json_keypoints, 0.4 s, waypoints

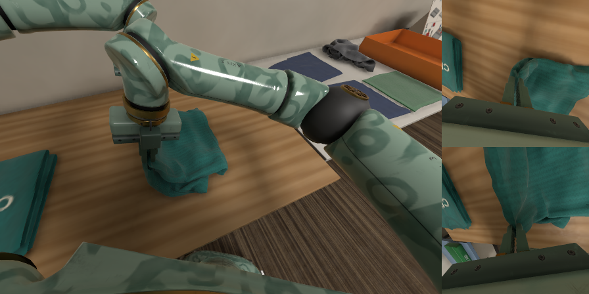R 346 203 154, -18 30 -94, 49 -80 -35, 6. L 547 320 155, -18 29 -94, 50 -80 -34, 6. Base. Head 9 54. Camera 189 11 448, 58 9 -81, 15 -99 0
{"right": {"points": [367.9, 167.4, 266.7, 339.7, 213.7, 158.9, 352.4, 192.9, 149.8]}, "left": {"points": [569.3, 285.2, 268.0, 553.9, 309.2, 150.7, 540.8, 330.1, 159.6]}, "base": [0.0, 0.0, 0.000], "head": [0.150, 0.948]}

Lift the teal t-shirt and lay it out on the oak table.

{"right": {"points": [367.8, 166.1, 268.9, 335.3, 220.0, 164.3, 357.3, 184.1, 148.6]}, "left": {"points": [569.6, 285.4, 268.2, 553.8, 309.9, 151.2, 541.3, 329.9, 159.7]}}
